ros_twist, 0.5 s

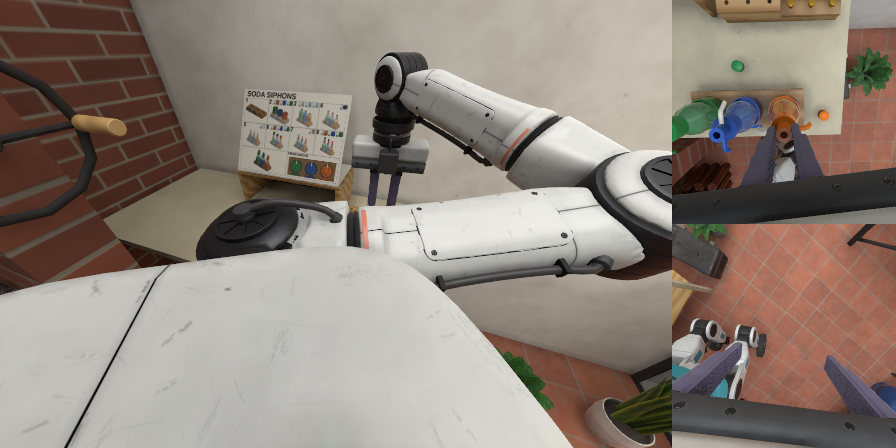R 264 -352 298, 0 0 -100, 0 -100 0, 128. L 257 462 237, 0 1 -100, 92 -39 0, 23. Base. Head 79 38. Camera 86 84 533, 15 77 -62, 98 -19 0

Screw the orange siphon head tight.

right_twist: {linear: {x: 0.000, y: 0.000, z: 0.000}, angular: {x: 0.00, y: 0.00, z: 0.00}}
right_gripper: {position: 0.128}
left_twist: {linear: {x: 0.000, y: 0.000, z: -0.010}, angular: {x: 0.00, y: 0.00, z: -0.53}}
left_gripper: {position: 0.011}
cmd_vel: {linear: {x: 0.000, y: 0.000}, angular: {z: 0.000}}
head: {pan: 0.00, tilt: 0.00}
